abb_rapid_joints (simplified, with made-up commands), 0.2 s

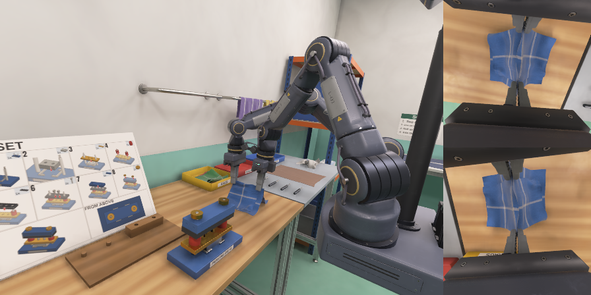R joints -21 65 13 65 -31 68 -139, 533 54 81, -5 -1 -100, -8 100 -1, 3. L joints -45 44 -26 108 -4 37 32, 418 46 83, 5 0 -100, 9 -100 0, 3. Torso joints 512. Base. Camera 45 832 406, 58 -79 -20, -79 -60 9
T_ROB_R: MoveAbsJ [-21.1,64.9,13.5,64.9,-31.4,67.7,-139.4], v10, fine, tool0;
T_ROB_R: g_MoveTo 3.3;
T_ROB_L: MoveAbsJ [-44.9,44.0,-25.7,108.3,-3.5,36.8,32.3], v10, fine, tool0;
T_ROB_L: g_MoveTo 3.3;
Set_torso [512.5];
Set_base [0.0,0.0,0.0];

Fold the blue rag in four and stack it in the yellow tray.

T_ROB_R: MoveAbsJ [-21.3,62.3,14.3,63.4,-30.1,71.1,-139.3], v200, fine, tool0;
T_ROB_R: g_MoveTo 0.0;
T_ROB_L: MoveAbsJ [-46.5,40.2,-26.2,106.8,-5.0,42.0,31.3], v200, fine, tool0;
T_ROB_L: g_MoveTo 1.6;
Set_base [0.0,-0.1,0.0];
